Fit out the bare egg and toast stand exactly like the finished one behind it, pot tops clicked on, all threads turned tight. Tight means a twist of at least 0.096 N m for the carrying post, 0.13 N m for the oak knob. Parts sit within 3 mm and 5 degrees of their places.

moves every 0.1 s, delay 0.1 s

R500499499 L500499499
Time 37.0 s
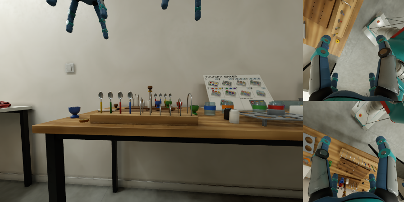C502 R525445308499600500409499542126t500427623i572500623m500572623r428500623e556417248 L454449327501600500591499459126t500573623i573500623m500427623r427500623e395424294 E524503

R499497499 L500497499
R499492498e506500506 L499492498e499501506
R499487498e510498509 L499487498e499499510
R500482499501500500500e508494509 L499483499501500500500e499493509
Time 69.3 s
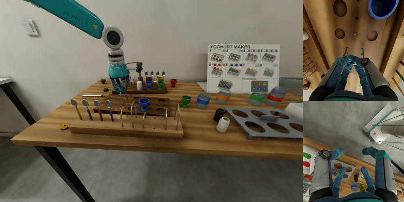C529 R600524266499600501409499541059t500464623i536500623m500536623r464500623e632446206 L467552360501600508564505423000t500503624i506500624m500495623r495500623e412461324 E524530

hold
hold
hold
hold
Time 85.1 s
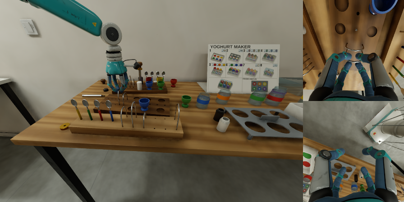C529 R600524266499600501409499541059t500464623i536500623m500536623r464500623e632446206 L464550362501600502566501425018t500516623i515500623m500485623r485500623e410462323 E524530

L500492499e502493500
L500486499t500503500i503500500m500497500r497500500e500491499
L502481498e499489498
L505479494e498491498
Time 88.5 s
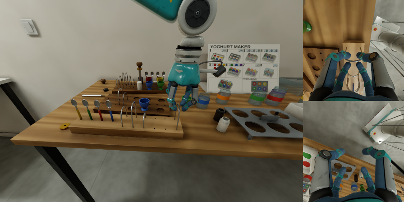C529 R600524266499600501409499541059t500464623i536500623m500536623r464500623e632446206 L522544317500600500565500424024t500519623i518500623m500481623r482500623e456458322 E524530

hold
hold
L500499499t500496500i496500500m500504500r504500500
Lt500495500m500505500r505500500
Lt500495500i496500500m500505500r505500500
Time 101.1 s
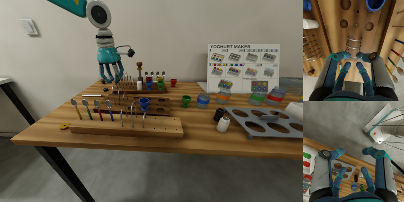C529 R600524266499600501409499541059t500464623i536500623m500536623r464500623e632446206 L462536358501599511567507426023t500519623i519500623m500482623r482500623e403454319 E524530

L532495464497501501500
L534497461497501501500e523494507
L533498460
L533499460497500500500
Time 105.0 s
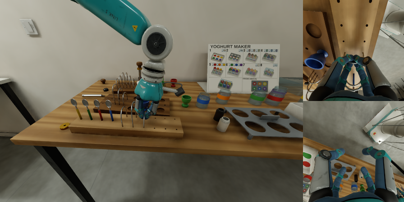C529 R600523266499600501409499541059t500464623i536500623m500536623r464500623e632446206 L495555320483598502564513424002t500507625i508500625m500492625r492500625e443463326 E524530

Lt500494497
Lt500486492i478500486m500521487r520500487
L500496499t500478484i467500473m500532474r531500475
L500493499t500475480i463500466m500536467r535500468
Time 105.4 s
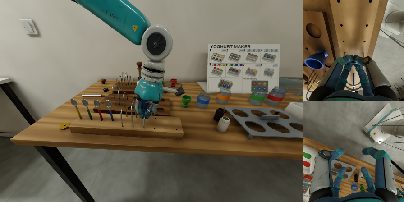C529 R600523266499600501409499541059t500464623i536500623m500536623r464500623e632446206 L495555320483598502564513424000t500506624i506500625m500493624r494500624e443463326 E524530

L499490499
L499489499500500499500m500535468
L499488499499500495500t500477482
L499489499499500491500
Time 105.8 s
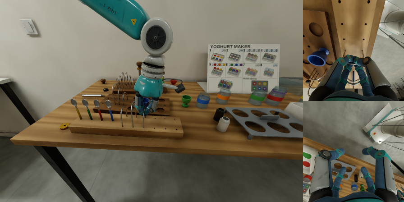C529 R600523266499600501409499541059t500464623i536500623m500536623r464500623e632446206 L495552320483599502564512424000t500504622i506500624m500494624r496500623e442461326 E524530

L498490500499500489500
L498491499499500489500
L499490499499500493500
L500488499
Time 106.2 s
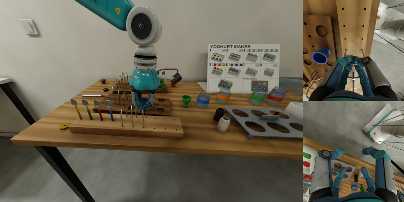C529 R600523266499600501409499541059t500464623i536500623m500536623r464500623e632446206 L495548320498600500565501424000t500504622i505500624m500495623r495500623e432459326 E524530

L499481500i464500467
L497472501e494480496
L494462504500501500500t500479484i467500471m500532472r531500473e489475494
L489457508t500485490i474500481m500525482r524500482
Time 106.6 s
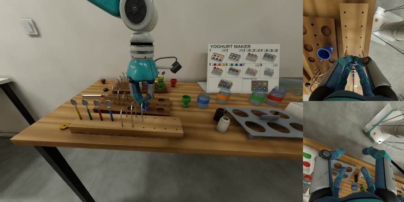C529 R600524266499600501409499541059t500464623i536500623m500536623r464500623e632446206 L494538320500600500565500424000t500504622i505500624m500495623r495500623e428451324 E524530

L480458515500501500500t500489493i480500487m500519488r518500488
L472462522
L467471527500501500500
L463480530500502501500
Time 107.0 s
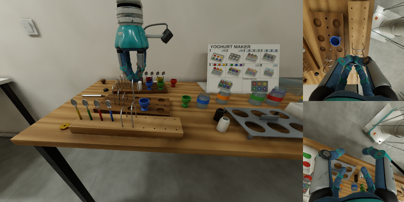C529 R600524266499600501409499541059t500464623i536500623m500536623r464500623e632446206 L486523327500600500564500423000t500505623i506500624m500494624r494500624e418445321 E524530

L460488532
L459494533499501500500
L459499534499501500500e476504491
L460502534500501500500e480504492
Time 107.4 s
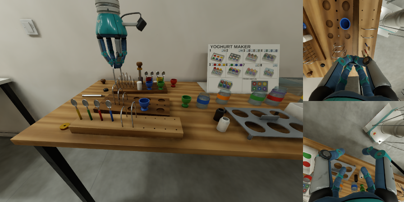C529 R600524266499600501409499541059t500464623i536500623m500536623r464500623e632446206 L470517341500600500562500421000t500505623i506500624m500494624r494500624e404445317 E524530

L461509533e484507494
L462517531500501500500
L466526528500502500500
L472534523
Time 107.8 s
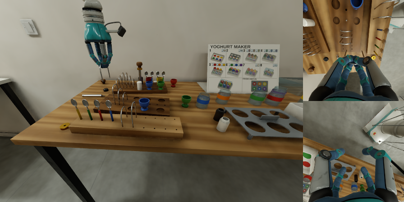C529 R600524266499600501409499541059t500464623i536500623m500536623r464500623e632446206 L453522356500600499561499421000t500505623i506500624m500494624r494500624e396448315 E524530

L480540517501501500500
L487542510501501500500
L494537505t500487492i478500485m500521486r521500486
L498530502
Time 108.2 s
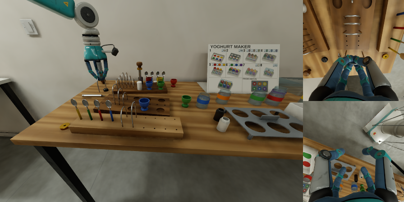C529 R600523266499600501409499541059t500464623i536500623m500536623r464500623e632446206 L443539364500600500559500419000t500505623i506500624m500494624r494500624e396457317 E524530

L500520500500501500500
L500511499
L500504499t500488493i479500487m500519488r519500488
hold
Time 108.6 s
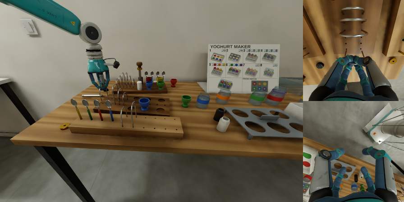C529 R600524266499600501409499541059t500464623i536500623m500536623r464500623e632446206 L443549365500600499558499419000t500505623i506500624m500494624r494500624e398462318 E524530

hold
Li479500486m500519487
hold
hold
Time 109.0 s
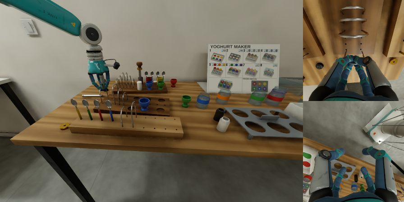C529 R600524266499600501409499541059t500464623i536500623m500536623r464500623e632446206 L443549365500600499558500419000t500506623i506500625m500494624r494500624e398462318 E524530

L500499500501499500500e501497500
L500499500500498500500e503497501
L500500500500497500500
L499500500500496500500
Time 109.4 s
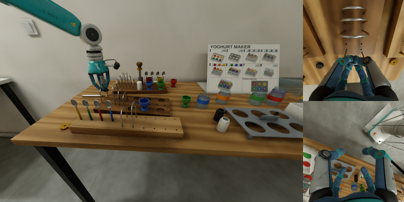C529 R600524266499600501409499541059t500464623i536500623m500536623r464500623e632446206 L443550365500600500560500420000t500506623i506500625m500494624r494500624e399461319 E524530

L499500499500496500500
L499500499
L500501499500499500500
L500501500
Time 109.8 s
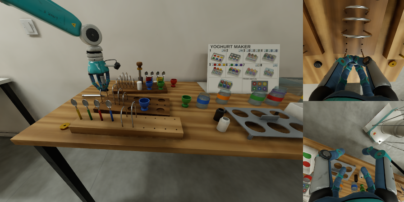C529 R600523266499600501409499541059t500464623i536500623m500536623r464500623e632446206 L443550365500600500563500423000t500506623i506500625m500494624r494500624e399462319 E524530

hold
L500500499
L500500499
hold
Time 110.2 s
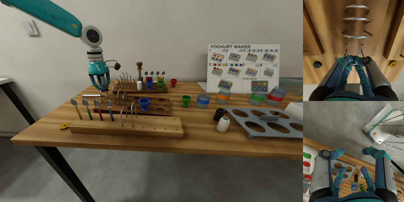C529 R600523266499600501409499541059t500464623i536500623m500536623r464500623e632446206 L443551365500600500564500423000t500506623i506500625m500494624r494500624e399462319 E524530

hold
hold
hold
L500499499
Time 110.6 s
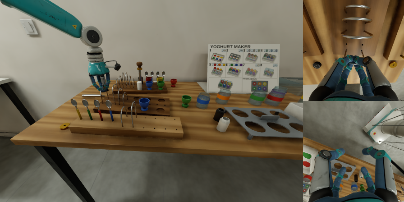C529 R600524266499600501409499541059t500464623i536500623m500536623r464500623e632446206 L443551365500600500564500423000t500506623i506500625m500494624r494500624e399462319 E524530

hold
L499500499
L499501499
hold
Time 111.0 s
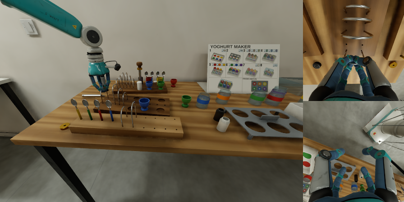C529 R600524266499600501409499541059t500464623i536500623m500536623r464500623e632446206 L443551365500600500564500423000t500506623i506500625m500494624r494500624e399462319 E524530

L500500499
L500500499
L500501499
hold
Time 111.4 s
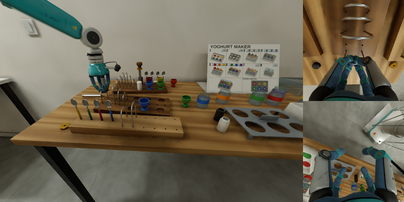C529 R600524266499600501409499541059t500464623i536500623m500536623r464500623e632446206 L443552365500600500564500423000t500506623i506500625m500494624r494500624e399463319 E524530

hold
hold
L500501500
L500503500
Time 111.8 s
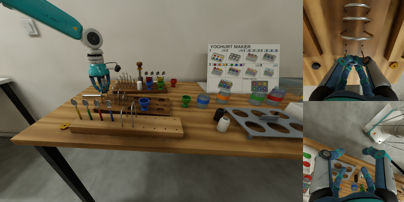C529 R600524266499600501409499541059t500464623i536500623m500536623r464500623e632446206 L443553365500600500564500423000t500505623i506500625m500494624r494500624e399463319 E524530

L499503500
L499502500
Lt500493495i486500490m500513491r512500491
Lt500503499i499500496m500500497r500500497
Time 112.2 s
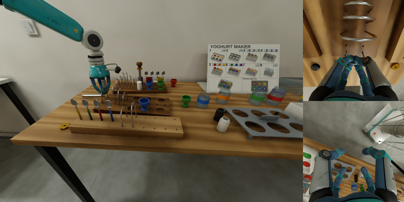C529 R600524266499600501409499541059t500464623i536500623m500536623r464500623e632446206 L443554365500600500564500423000t500505623i506500625m500494624r494500624e400464319 E524530

Lt500509500i508500498m500492499r491500499
Lt500509500i509500499m500491500r491500500
Lt500507501
hold
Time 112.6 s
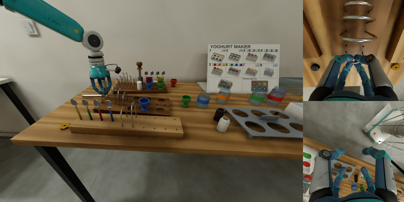C529 R600524266499600501409499541059t500464623i536500623m500536623r464500623e632446206 L443555365500600500564500423010t500512623i511500622m500489623r489500622e400464320 E524530

hold
hold
hold
hold
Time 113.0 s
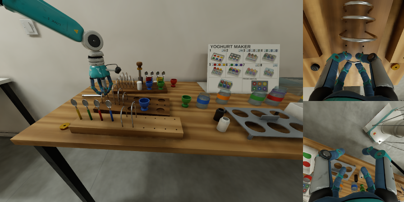C529 R600524266499600501409499541059t500464623i536500623m500536623r464500623e632446206 L443555365500600500564500423017t500516623i515500623m500485623r485500623e400464320 E524530

L500493499
L500486499t500503500i504500500m500497500r496500500
L501476498
L503467495i503500500m500497500r497500500
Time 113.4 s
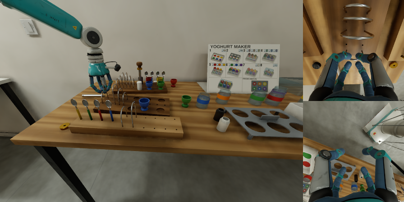C529 R600524266499600501409499541059t500464623i536500623m500536623r464500623e632446206 L443551365500600500564500423020t500517623i517500623m500484623r483500623e399463319 E524530

L510464486
L518467476
L524475468
L528484463500499500500e504487499
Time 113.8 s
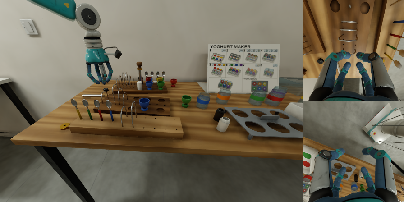C529 R600524266499600501409499541059t500464623i536500623m500536623r464500623e632446206 L449537358500600500564500423024t500519623i519500623m500481623r481500623e396456316 E524530

L530491461
L532495460
L532498459
L531500460500500500500
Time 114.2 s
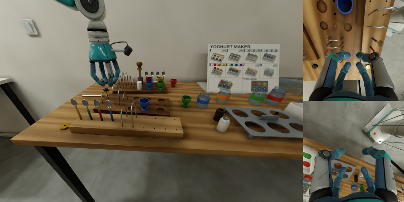C529 R600524266499600501409499541059t500464623i536500623m500536623r464500623e632446206 L462534341500600500564500423024t500519623i519500623m500481623r481500623e399451317 E524530

L529502462
L527503465e524498509
L521505473
L514507482
